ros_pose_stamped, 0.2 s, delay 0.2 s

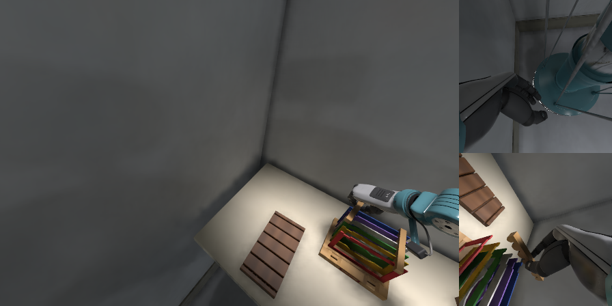R 479 -335 960, 33 -25 -91, 68 73 5, 3, tips 15 33 124, 16 57 125, 7 45 65. L -1 238 612, -60 -28 -75, -80 14 58, 26, tips 15 -26 124, 22 -67 125, 4 -67 125. Base. Camera 134 12 1425, 75 11 -66, 14 -99 0
right_pose: {position: {x: 0.4786, y: -0.3354, z: 0.9601}, orientation: {x: 0.362, y: 0.908, z: -0.056, w: 0.204}}
right_gripper: {position: 0.0034}
right_thumb: {thumb_x: 0.0155, thumb_y: 0.0326, thumb_z: 0.1240}
right_index: {index_x: 0.0159, index_y: 0.0571, index_z: 0.1253}
right_middle: {middle_x: 0.0068, middle_y: 0.0449, middle_z: 0.0649}
left_pose: {position: {x: -0.0011, y: 0.2380, z: 0.6117}, orientation: {x: 0.647, y: -0.677, z: -0.111, w: 0.335}}
left_gripper: {position: 0.0260}
left_thumb: {thumb_x: 0.0153, thumb_y: -0.0261, thumb_z: 0.1245}
left_index: {index_x: 0.0216, index_y: -0.0669, index_z: 0.1252}
left_middle: {middle_x: 0.0041, middle_y: -0.0674, middle_z: 0.1249}
base: {forward: 0.0000, left: 0.0000, turn_left: 0.000}

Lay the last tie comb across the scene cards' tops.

right_pose: {position: {x: 0.4530, y: -0.3303, z: 0.9399}, orientation: {x: 0.290, y: 0.933, z: -0.038, w: 0.207}}
right_gripper: {position: 0.0000}
right_thumb: {thumb_x: 0.0162, thumb_y: 0.0395, thumb_z: 0.1221}
right_index: {index_x: 0.0169, index_y: 0.0505, index_z: 0.1231}
right_middle: {middle_x: 0.0068, middle_y: 0.0448, middle_z: 0.0647}
left_gripper: {position: 0.0256}
left_thumb: {thumb_x: 0.0153, thumb_y: -0.0262, thumb_z: 0.1246}
left_index: {index_x: 0.0222, index_y: -0.0668, index_z: 0.1256}
left_middle: {middle_x: 0.0041, middle_y: -0.0668, middle_z: 0.1249}
